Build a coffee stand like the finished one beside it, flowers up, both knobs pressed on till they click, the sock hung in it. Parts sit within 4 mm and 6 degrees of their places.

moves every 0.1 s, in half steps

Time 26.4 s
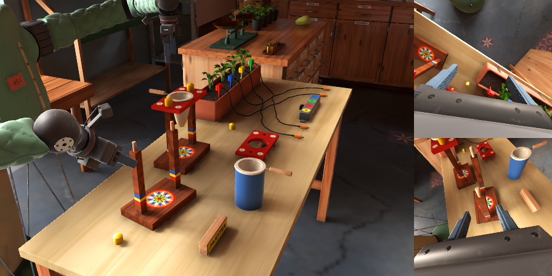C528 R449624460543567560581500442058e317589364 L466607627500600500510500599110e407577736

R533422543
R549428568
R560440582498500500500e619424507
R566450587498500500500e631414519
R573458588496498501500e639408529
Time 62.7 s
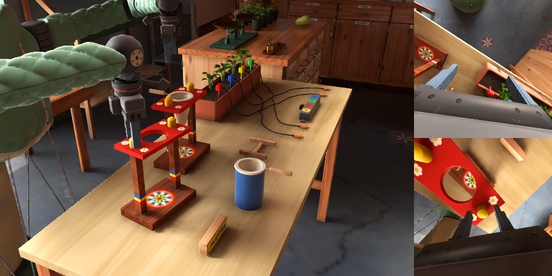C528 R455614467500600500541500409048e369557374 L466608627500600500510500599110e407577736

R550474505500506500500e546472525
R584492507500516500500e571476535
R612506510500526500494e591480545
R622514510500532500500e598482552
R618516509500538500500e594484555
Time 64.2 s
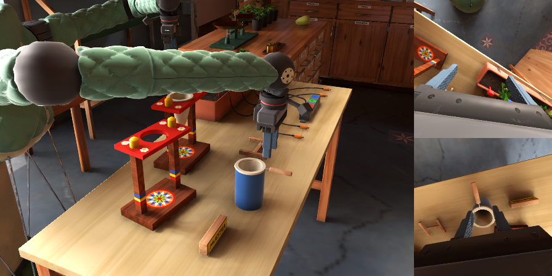C528 R542630476499600500457500410042e430555419 L466608627500600500510500599110e407577736

R526538501
R507528497500502498500
R499514496
hold
hold
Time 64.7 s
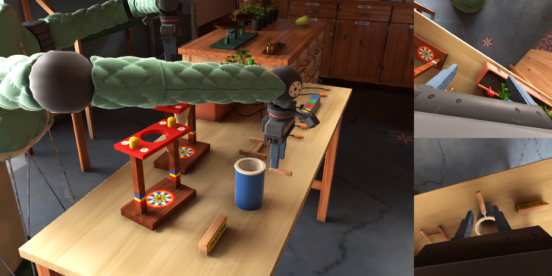C528 R546637476500600501455500411042e433559421 L466608627500600500510500599110e407577736

hold
hold
hold
R497498495
hold
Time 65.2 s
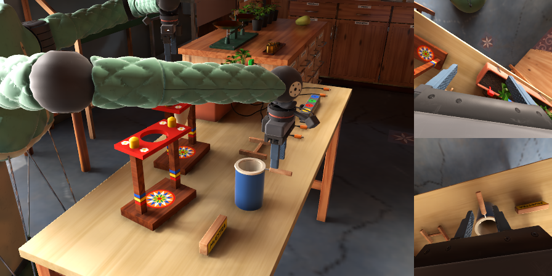C528 R546637476500600500455500411042e433559421 L466608627500600500510500599110e407577736

hold
hold
R498508500
R498522500500498500500
R498532500
R500534500500498498500
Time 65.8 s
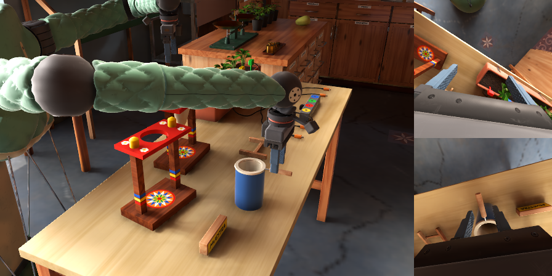C528 R546642476499600500456500410042e433561422 L466608627500600500510500599110e407577736

R498524500
R496512497
R496504497
hold
R498498500500500500460
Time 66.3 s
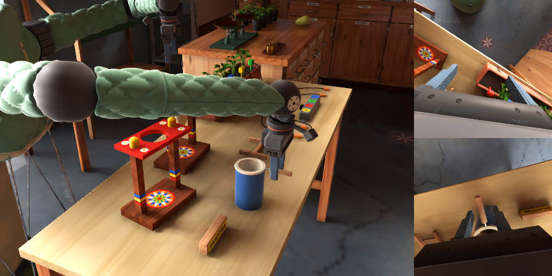C528 R546646476500600500456500410042e434563421 L466608627500600500510500599110e407577736

R498498500500500500460
R498498500500500500460
R498496498500500500465
hold
hold
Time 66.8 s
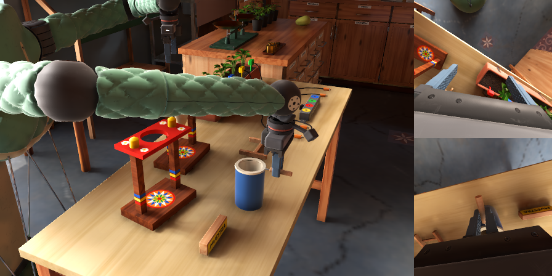C528 R547646476500600500456500410012e434563422 L466608627500600500510500599110e407577736

hold
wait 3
R496478499
R496454499e507486516
R496420497e505470517
R496396499
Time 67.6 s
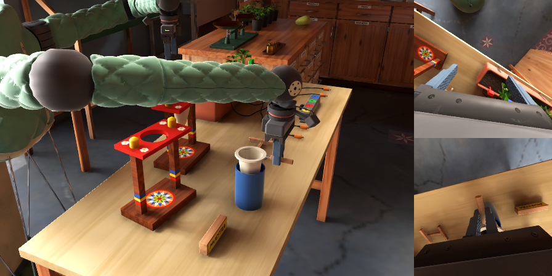C528 R546637476500600500456500410012e433558422 L466608627500600500510500599110e407577736

R487394502500498500500
R475408504500492500500
R454426508500476500500
R434446515500460500500
R432462516500450502500
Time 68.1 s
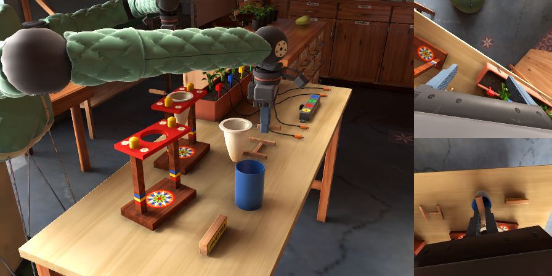C528 R535613479501600500478500402012e425548416 L466608627500600500510500599110e407577736

R439474513500446502500e485498483
R445480512502446502500e486498485
R447478511502446500500
R445478510500444500500
R446478508500444500500
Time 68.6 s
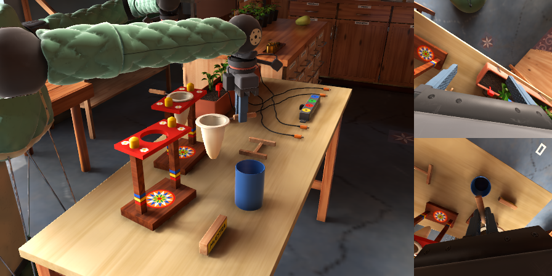C528 R520608483500600500531500405012e418546409 L466608627500600500510500599110e407577736

R446478508500444502500
R446478507500446502500
R446480507500446500500e484502485
R446480505500446500500e484498487
R444478506500446502500
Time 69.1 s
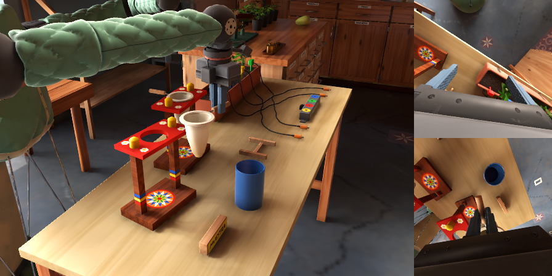C528 R507603485501600500571499430012e410546402 L466608627500600500510500599110e407577736

R444476504502446502500
R444478504502444502500
R445480502500444500500
R445480502500446500500
R444478504500446500500e484502487
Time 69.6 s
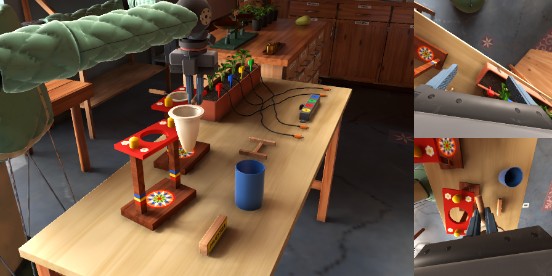C528 R491597486500600500598500481012e403547396 L466608627500600500510500599110e407577736

R444480504500444502500e486500489
R446482507500446502500e490506490
R444482506500446500500e488506490
R444482506500444500500
R444482506500444502500
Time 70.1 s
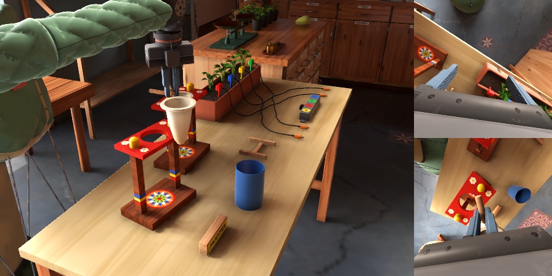C528 R476593488500600500594500534012e397548391 L466608627500600500510500599110e407577736

R444484508500446502500
R443486510500446500500
R437484511500446500500e486504489
R425484513500448500500e482500489
R418486516500456500500e482504489
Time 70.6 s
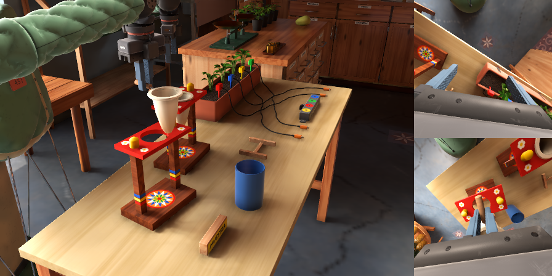C528 R459589491501600499566500575012e391549387 L466608627500600500510500599110e407577736

R431494512500472502500e487504492
R450504509500486502500
R475510506
R490514500
hold
